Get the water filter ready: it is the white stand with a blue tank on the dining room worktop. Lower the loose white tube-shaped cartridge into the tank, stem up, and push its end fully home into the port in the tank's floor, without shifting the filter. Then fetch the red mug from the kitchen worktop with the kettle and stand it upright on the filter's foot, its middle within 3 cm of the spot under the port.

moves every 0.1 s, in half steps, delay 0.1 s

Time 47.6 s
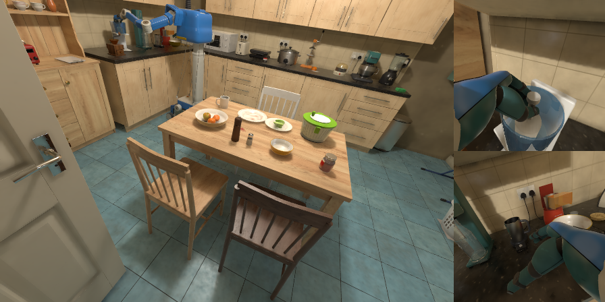C535 R319588999429556457448500585096t515488623i521606624m504606625e449575999 L189556908472564572595509529009t515467624i521443625m504442625e294551837

L504508501
hold
L501506502
hold
hold
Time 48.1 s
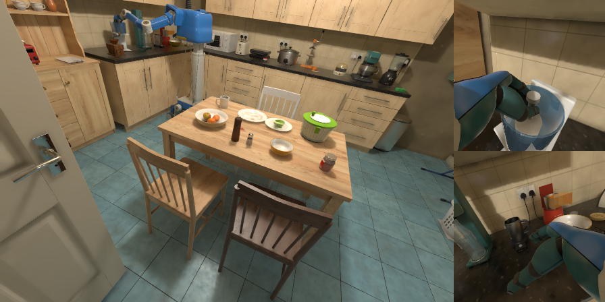C535 R319588999429556457448500585096t515488623i521606624m504606625e449575999 L189556908472564572595509529009t516466624i521443625m504442625e294552837

L502506500
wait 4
L502496500500500500500
Lt500490497i500504499m500505498
Lt500496499i500501500m500502499
Lt500501500i500499500m500499500
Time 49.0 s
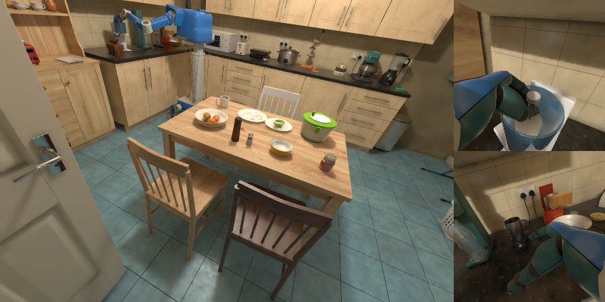C535 R319588999429556457448500585096t515488623i521606624m504606625e449575999 L189556908472564572595509529009t516467624i521443625m504442625e294551837

L502498500t500503500i500497500m500497500
Lt500504500i500495500m500495500
Lt500512500i500486500m500486500
Lt500510500i500488500m500488500
Lt500506500
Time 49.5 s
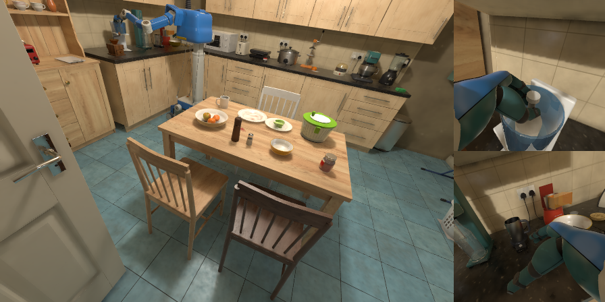C535 R319588999429556457448500585096t515488623i521606624m504606625e449575999 L189556908472564572595509529022t516473624i521436625m504435625e294552837

hold
hold
hold
L505492497m500500501
L506488493
